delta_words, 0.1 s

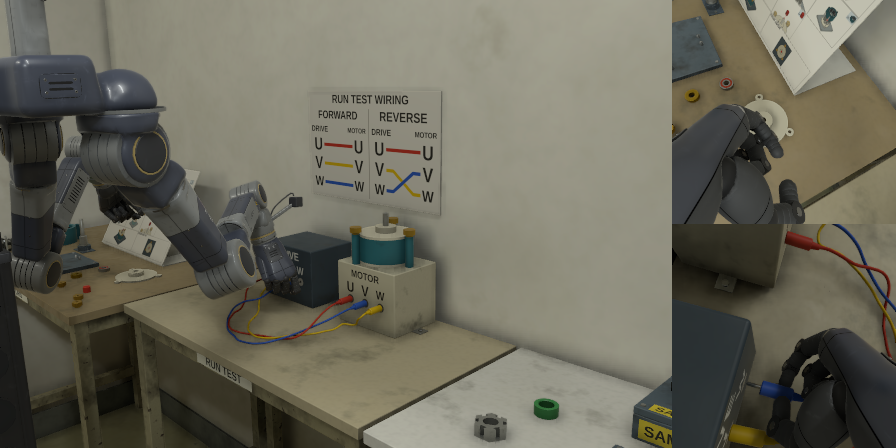R -129 491 1474, 2 85 53, 48 45 -75, 2, tips 18 34 106, 21 57 108, 7 46 63, -10 43 55, -22 42 51. L -504 351 1653, 64 77 6, 50 -35 -79, 13, tips 17 -27 106, 17 -67 108, 6 -44 74, -10 -40 66, -21 -39 60. Base. Camera 1299, -1 22 97, 100 3 0

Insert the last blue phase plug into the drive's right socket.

R right 5 away 4 tipaway 0 close 1t501510495i500489494m500500500r500500500l500500500 L close 1t500500500i499499500m500501500r500500500l500500500 B500500500
